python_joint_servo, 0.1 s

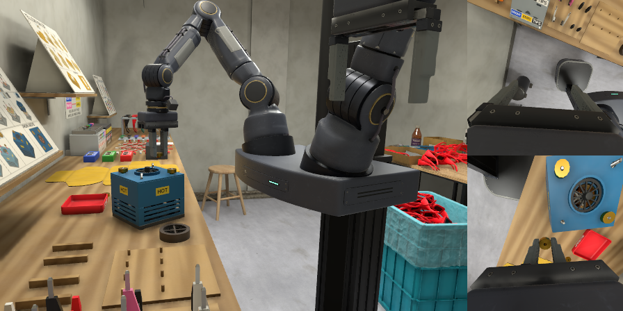R joints 44 25 41 122 -51 50 -74, 367 -274 163, 0 0 -100, 96 28 0, 23. L joints 4 -6 -25 102 -21 75 -24, 299 438 343, 0 0 -100, 0 -100 0, 110. Torso joints 582. Base. Camera 654 744 337, -46 -87 -17, -88 47 2
right.servo_j([0.766, 0.432, 0.723, 2.123, -0.885, 0.867, -1.299])
right.gripper.move(0.023)
left.servo_j([0.064, -0.107, -0.429, 1.782, -0.365, 1.303, -0.424])
left.gripper.move(0.110)
torso.move(0.582)
base.move(0.000, 0.000, 0.000)

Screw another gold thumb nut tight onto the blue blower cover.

right.servo_j([0.741, 0.446, 0.766, 2.101, -0.878, 0.914, -1.431])
right.gripper.move(0.010)
